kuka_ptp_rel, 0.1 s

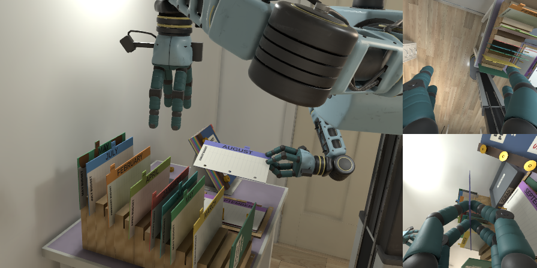R joints -3 57 -105 100 80 106 121, 186 -255 189, 100 7 5, 6 -24 -97, 0, tips 19 -6 129, 19 6 130, -19 6 130, -19 -5 130. L joints 98 58 -80 115 -79 103 -32, 415 218 461, 0 0 -100, 0 -100 0, 112, tips 19 66 131, 19 -66 131, -19 -66 131, -19 66 131. Torso joints 870. Base. Camera 301 895 663, 8 -94 -33, -99 -11 6

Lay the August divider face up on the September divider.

R: PTP_REL {A1 -2.23, A2 -3.46, A3 3.37, A4 -5.36, A5 1.64, A6 -1.17, A7 4.02}
L: PTP_REL {A1 -0.10, A2 0.02, A3 -0.07, A4 0.03, A5 -0.11, A6 -0.12, A7 -0.02}
SET_torso({t1 1.0})
